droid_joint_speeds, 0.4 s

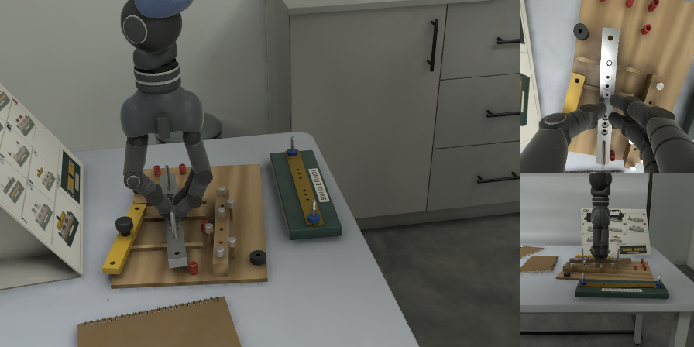R joints 111 -3 -127 74 -58 30 -36, 864 138 54, 0 0 -100, -90 -43 0, 2, tips 0 -12 177, 15 12 179, -15 13 178. Torso joints 453. Camera 504 907 553, 25 -84 -48, -96 -26 -3

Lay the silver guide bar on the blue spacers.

[0.18, 0.25, 0.13, 0.43, -0.07, -0.09, 0.16, 1.00, 0.000, 0.000, 0.000, 0.000, 0.000, 0.000, 0.000, 0.000, 0.000, 0.000]
